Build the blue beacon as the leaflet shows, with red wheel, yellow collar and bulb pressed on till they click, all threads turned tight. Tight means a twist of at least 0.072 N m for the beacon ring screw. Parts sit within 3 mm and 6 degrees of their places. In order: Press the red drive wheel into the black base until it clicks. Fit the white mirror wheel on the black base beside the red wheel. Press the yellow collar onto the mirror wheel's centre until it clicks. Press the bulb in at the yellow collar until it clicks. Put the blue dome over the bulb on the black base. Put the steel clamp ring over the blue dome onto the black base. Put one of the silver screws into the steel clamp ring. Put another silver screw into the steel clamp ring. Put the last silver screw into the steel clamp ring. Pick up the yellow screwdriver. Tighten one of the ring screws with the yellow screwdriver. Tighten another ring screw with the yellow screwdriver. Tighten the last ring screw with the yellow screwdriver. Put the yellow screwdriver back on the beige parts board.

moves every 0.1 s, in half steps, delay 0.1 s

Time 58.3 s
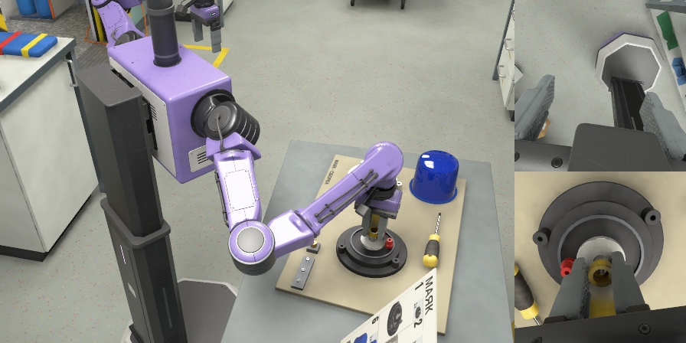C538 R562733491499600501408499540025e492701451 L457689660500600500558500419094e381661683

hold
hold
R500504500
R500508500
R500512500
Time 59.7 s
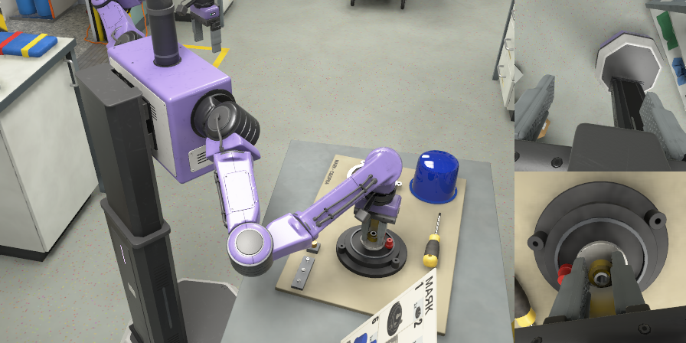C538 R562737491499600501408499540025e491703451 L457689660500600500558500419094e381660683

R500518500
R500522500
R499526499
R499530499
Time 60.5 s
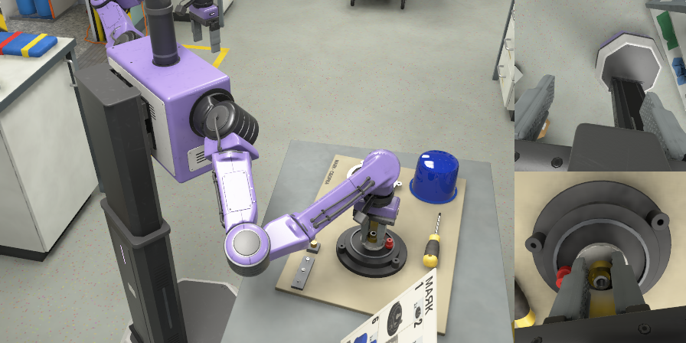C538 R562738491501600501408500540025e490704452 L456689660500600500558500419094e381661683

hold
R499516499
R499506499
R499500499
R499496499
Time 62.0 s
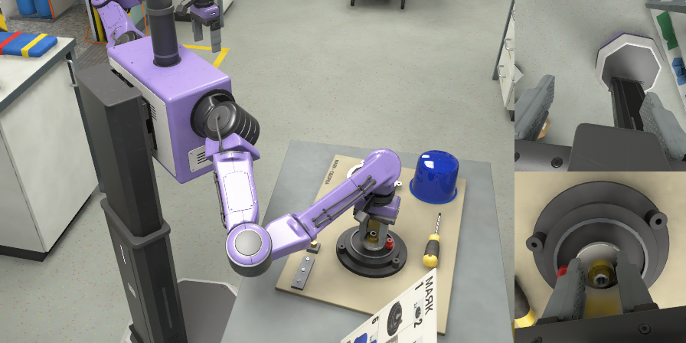C538 R561737491500600501408500540034e490703452 L457689660500600500558500419094e381660683

R499482501
R499460501
R499440501
R500428500
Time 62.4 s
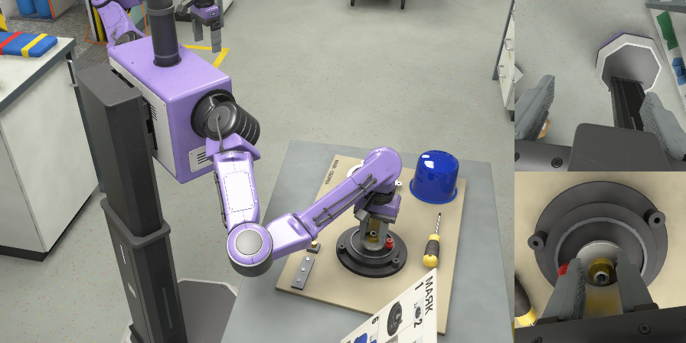C538 R561735491500600501408499540034e491702451 L457689660500600500558500419094e381660683

R500420500
R501420510
R500434543
R500452581
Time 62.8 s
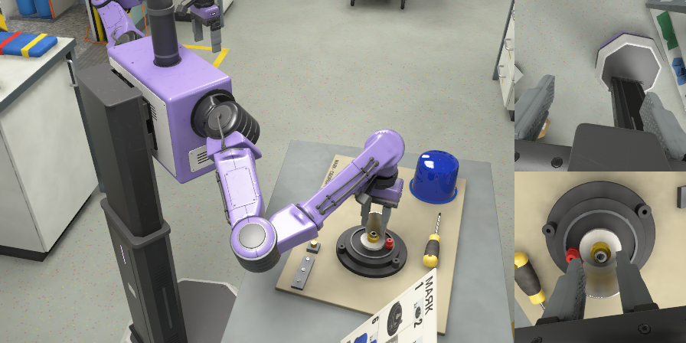C538 R561723491500600501408500540034e494696449 L457689660500600500558500419094e381660683

R499468603
R500478605
R500486584
R498492558
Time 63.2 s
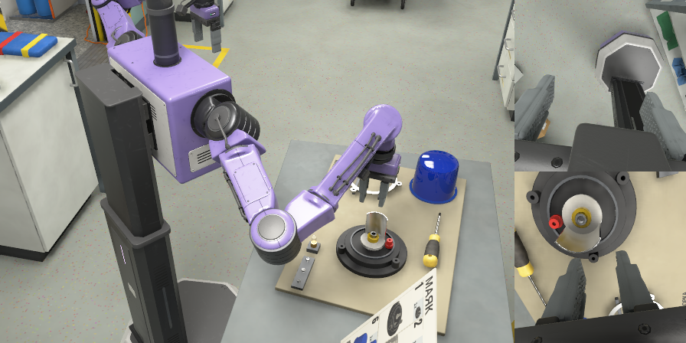C538 R562716504500600500408499540034e505693451 L457689660500600500558500419094e381660683

R500496533
hold
R500498506
hold
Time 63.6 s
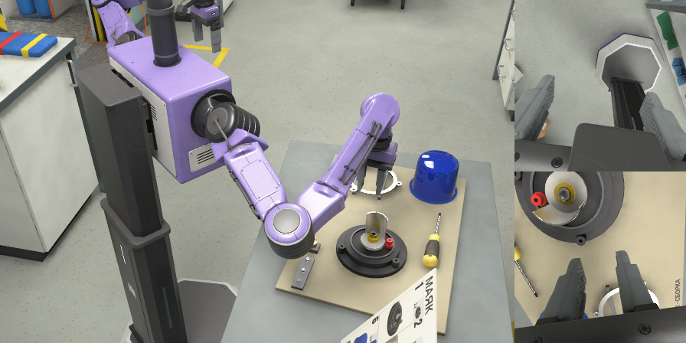C538 R561715512500600500408500540034e510692453 L457689660500600500558500419094e381660683

hold
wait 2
B500500498
B500500496
B500500493
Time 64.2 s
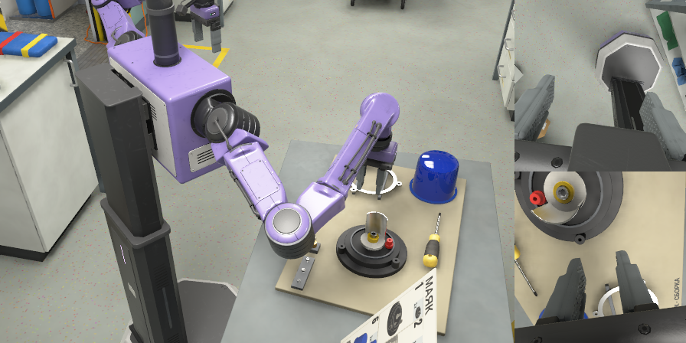C538 R561715512500600501408499540034e510692453 L457689660500600500558500419094e381661683

B500500491
B500500490
B500500489
B500500487
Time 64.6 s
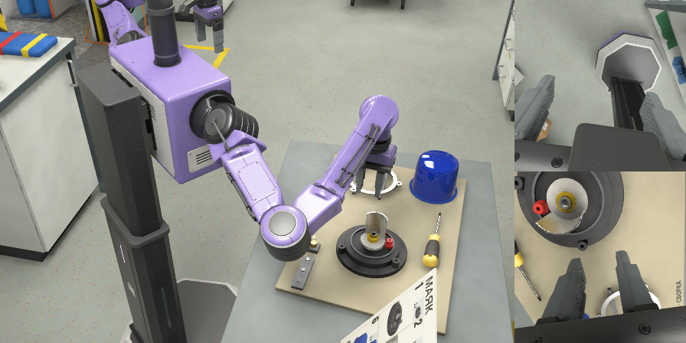C538 R560715509500600501409499542034e508692451 L460689659500600500556500417094e384661684

B500500485
B500500484
B500500483
B500500483
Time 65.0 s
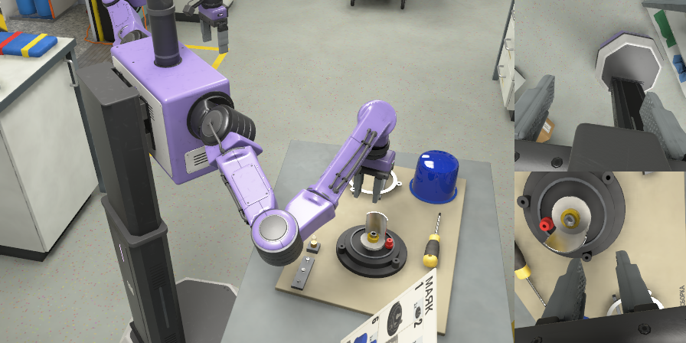C538 R558715503500600501411499546034e502692447 L464689658500600500552500415094e391661686

B500500483
B500500483
B500500482
B500500482
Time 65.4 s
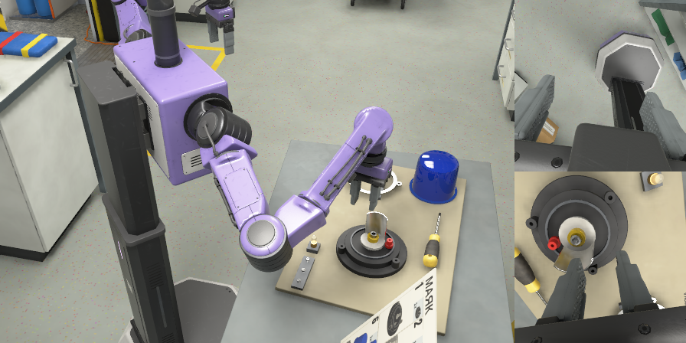C538 R555715497500600501413499550034e498692445 L469689656500600500549500413094e396660688

B500500483
B500500484
B500500485
R500500500 B500500487
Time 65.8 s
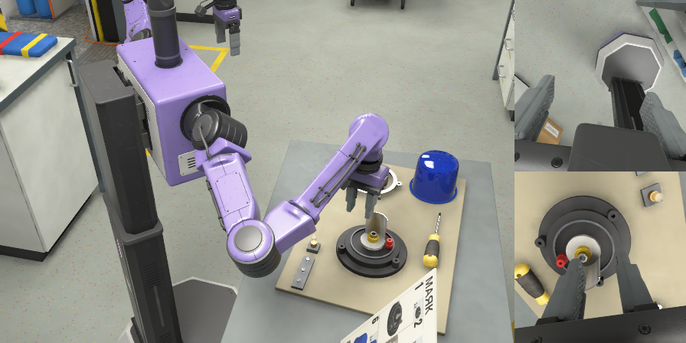C538 R552715491500600501416499554034e492692441 L474689654500600500544500410094e403660690

B500500488
B500500490
B500500491
B500500493
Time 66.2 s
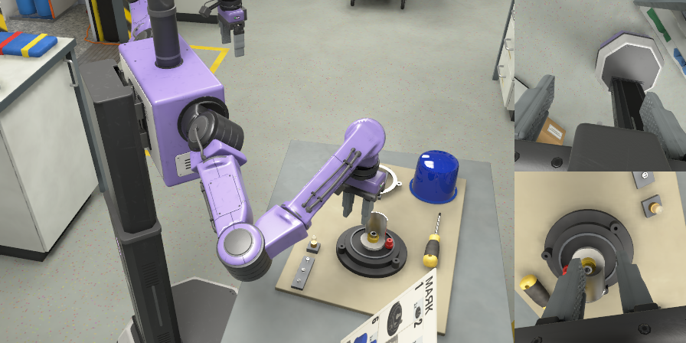C538 R550715487500600501418499557034e488692439 L477689652500600500541500409094e408660690

B500500495
hold
B500500499
B500500498
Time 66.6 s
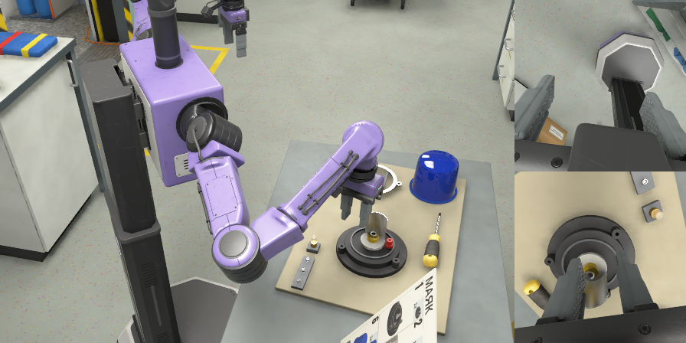C538 R549715485500600501419499559034e486692438 L479689652500600500539500408094e410660691

B500500495
B500500492
B500500490
B500500488
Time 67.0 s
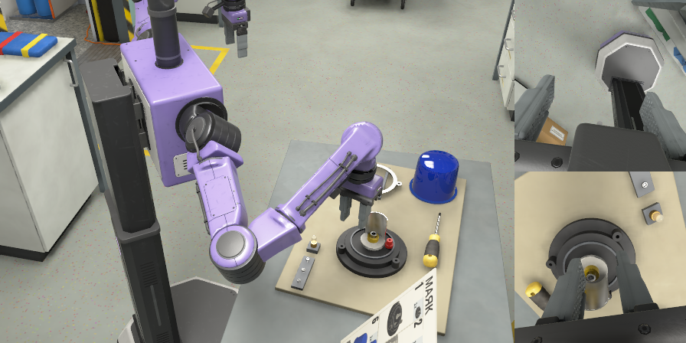C538 R548715483500600501420499560034e484692438 L480689651500600500538500408094e411661691

B500500486
B500500484
B500500484
B500500483
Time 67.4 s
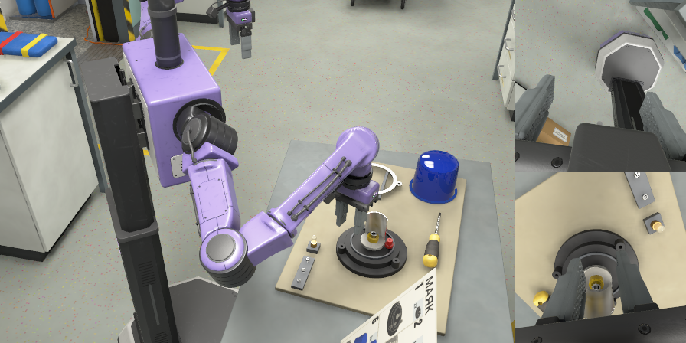C538 R545715479500600501422499563034e480692436 L484689649500600500534500406094e417661692

B500500483
B500500483
B500500484
B500500485
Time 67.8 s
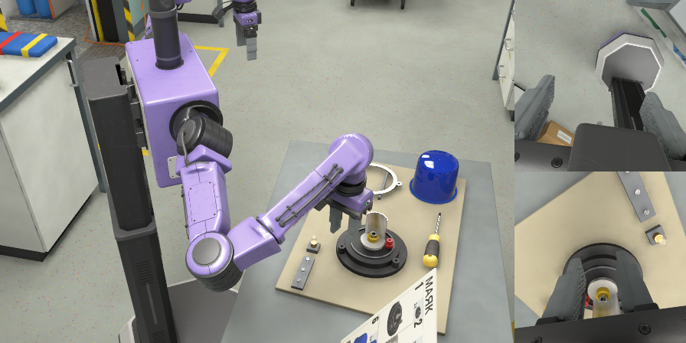C538 R541715473500600501425499567034e473692433 L488689646500600500530500405094e423660692

B500500486
B500500488
B500500491
B500500494
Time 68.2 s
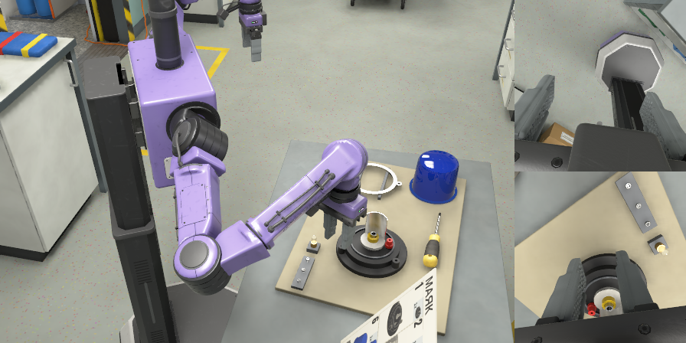C538 R537715469500600501428499570034e468692432 L492689644500600500526500403094e429660693

B500500496
B500500496
B500500489
B500500474
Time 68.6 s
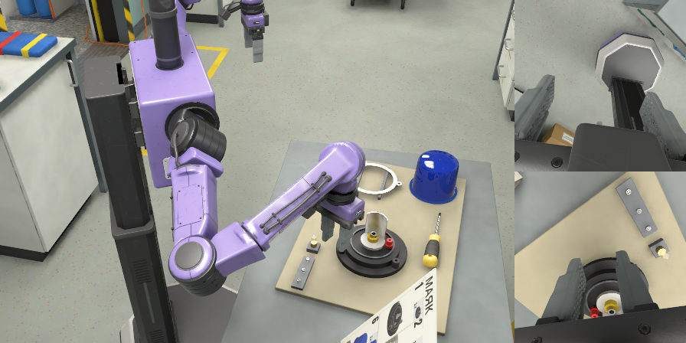C538 R536715467500600501429499571034e466692431 L493689643500600500524500403094e431660693

R499500499 B500500456
R499502496 L502500496 B500500442
B500500434
R497500497 B500500432
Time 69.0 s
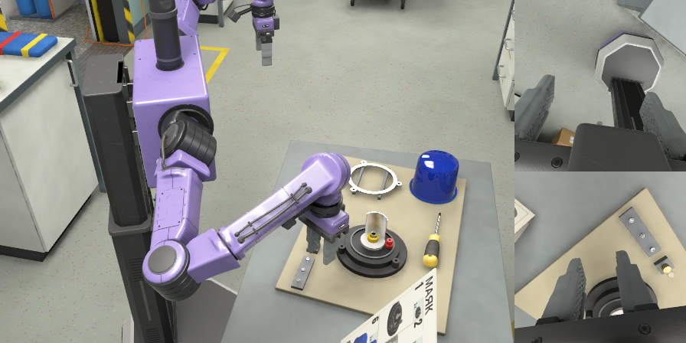C538 R525715456500600501438499578034e452692428 L503689636500600500513500401094e446661692

B500500436
B500500445
B500500459
R501500501 B500500477
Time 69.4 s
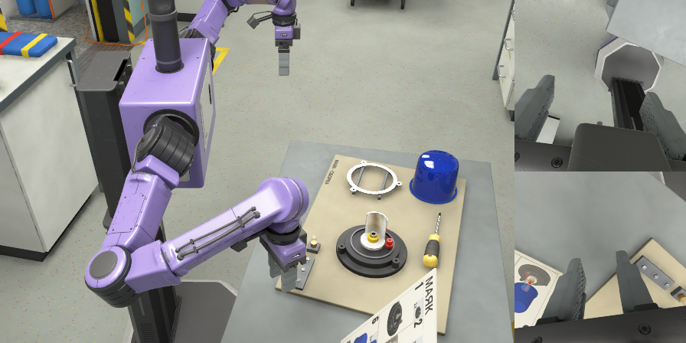C538 R502715439500600501455499589034e423692427 L517689619500600500493500400094e475660685

L500500503
R503500503
R503498503
hold
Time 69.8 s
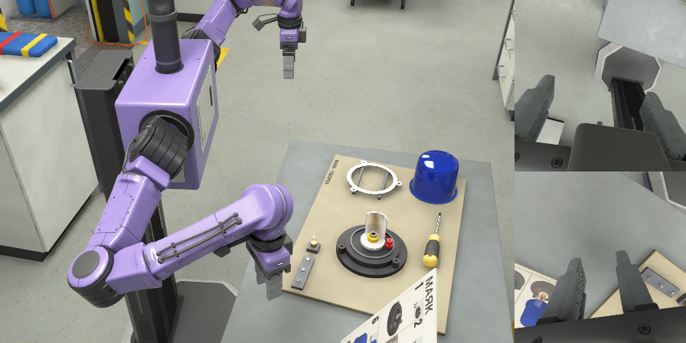C538 R499715437500600501457499590034e422692427 L519689617500600500490500400094e477660685

hold
hold
hold
hold
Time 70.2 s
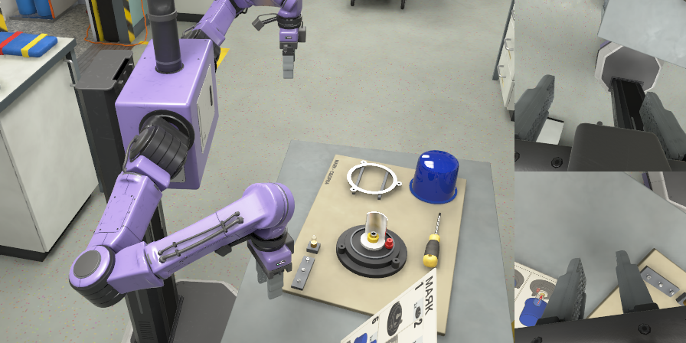C538 R500715437500600501457499590034e422692427 L519689617500600500490500400094e477660685

R506504513500494500493
R514508531500486500500
R527516554500474500500
R537520574500462500500
